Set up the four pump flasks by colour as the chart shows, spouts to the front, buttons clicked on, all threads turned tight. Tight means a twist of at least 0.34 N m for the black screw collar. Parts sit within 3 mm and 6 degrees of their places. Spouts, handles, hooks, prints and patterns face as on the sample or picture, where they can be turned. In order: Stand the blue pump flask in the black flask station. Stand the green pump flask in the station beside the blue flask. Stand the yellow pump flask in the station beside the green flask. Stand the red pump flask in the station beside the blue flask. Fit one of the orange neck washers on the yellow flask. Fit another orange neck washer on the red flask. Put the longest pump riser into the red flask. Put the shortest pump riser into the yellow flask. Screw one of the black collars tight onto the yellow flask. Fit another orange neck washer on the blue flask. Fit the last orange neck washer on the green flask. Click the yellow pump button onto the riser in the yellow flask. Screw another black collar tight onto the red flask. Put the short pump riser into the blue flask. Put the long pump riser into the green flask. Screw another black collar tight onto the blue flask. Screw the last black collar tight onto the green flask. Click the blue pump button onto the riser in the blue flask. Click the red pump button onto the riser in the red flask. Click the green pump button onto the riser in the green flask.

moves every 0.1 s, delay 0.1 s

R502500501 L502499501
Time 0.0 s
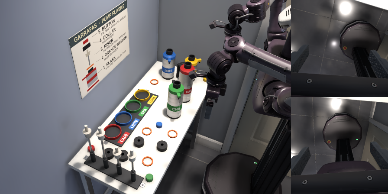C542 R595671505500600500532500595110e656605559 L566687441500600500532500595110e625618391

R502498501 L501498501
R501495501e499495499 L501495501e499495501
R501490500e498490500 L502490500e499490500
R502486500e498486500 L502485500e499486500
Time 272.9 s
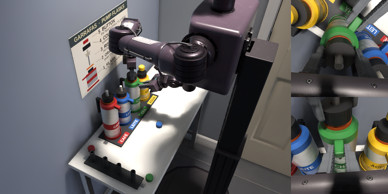C542 R494728527422548539545500589017e606679546 L484717533500600500504500400053e480623463

L500500498500504500490
L500500498500511500490
L500500498500520500500
L500500498500530500500
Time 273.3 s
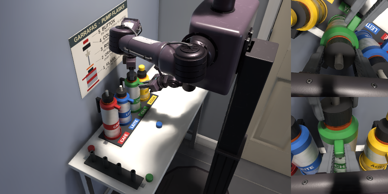C542 R494728527422549539545500589017e606679546 L484717533500600500497500400053e480622464

L500500498500540501500
L500500497500547501500
L500500497500551500500
L499500498500552500500
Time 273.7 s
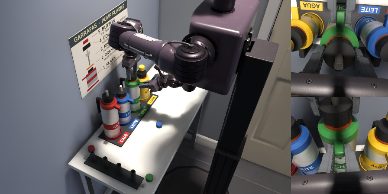C542 R494728527422549539545500589017e606679546 L484717533500600500443500418053e481618465

L499500498500551500500
L499500498500551500500
L499500498500552500500e504493504
L499500498500552500500e500503501
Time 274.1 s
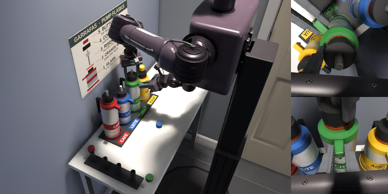C542 R494728527422549539545500589017e605679546 L483717533500600500401500483053e482612466

L499500499500552500500e501503502
L499500499500552500500e501502503
L500500499500551501500e501504502
L500500499500551501500
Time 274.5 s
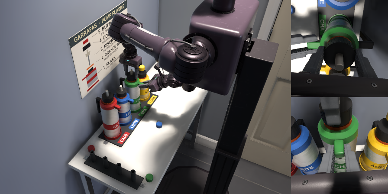C542 R494728527422549539545500589017e606679546 L483717533500600500419500559053e482612466

L499500499500552500500e504496504
L500500499500552500500
L500500499500547501500
L500500499500539501500e506493505
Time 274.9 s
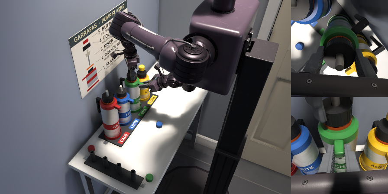C542 R494728527422549539545500589017e606679546 L482717533500600500484500599053e483610467

L500499499500527501513
L500499499500512500500
hold
hold
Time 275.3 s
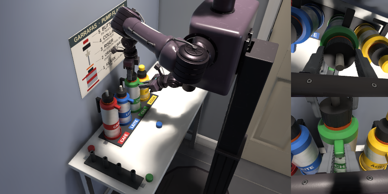C542 R494728527422549539545500589017e606680546 L482717533500600500525500597058e485607468

L501500498500500501500
hold
L501499498500496500500
L501499498500489500500
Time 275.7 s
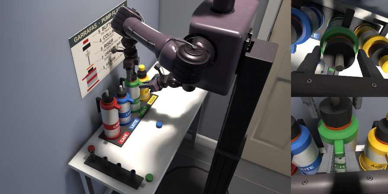C542 R494728527422548539545500589017e606680546 L482717533500600500525500597066e485607468

L500499498500479500500
L500499498500469500500
L501499497500461500500
L501499497501454500500
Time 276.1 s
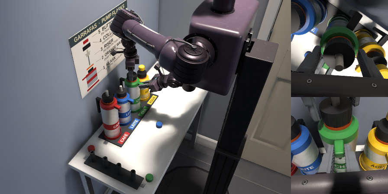C542 R494728527422549539545500589017e606680546 L482717533500600500495500600066e484610468

L501499497501450500500
L501500497500449500500
L501500498500450500500
L501499498500450500500
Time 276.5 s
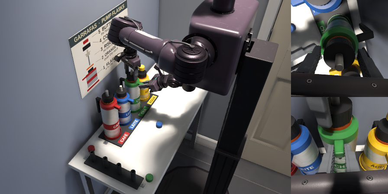C542 R494728527422549539545500589017e606680546 L483717533500600500429500570066e481616465

L501499498500449500500
L502499498500449500500
L502499498500449501500e502507501
L502499498500449501500e502502502
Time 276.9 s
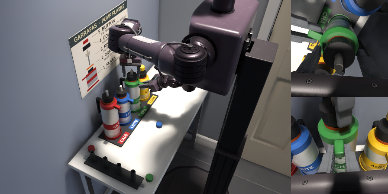C542 R494728527422549539545500589017e606680546 L483717533500600500400500500066e480622463

L502500499500450500500e503501503
L501500499500450500500e503500503
L501499499500449500500e502500501
L501499499501449500500e500502501
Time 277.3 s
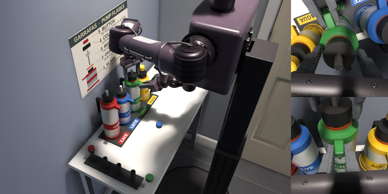C542 R494728527422549539545500589017e606679546 L483717533500600500428500430066e480622464

L501498499500449500500e502500502
L501499499500449500500
L501499499500449501500e503502503
L500500499500449500500e503496504
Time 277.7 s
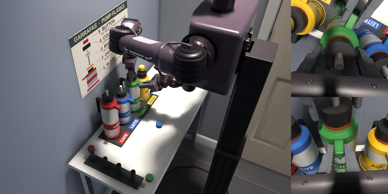C542 R494728527422549539545500589017e606679546 L484717533500600500498500400066e480623464

L500499500500454500500
L500499499500461500500e502501503
L501499498500473500500
L501499498501488500500
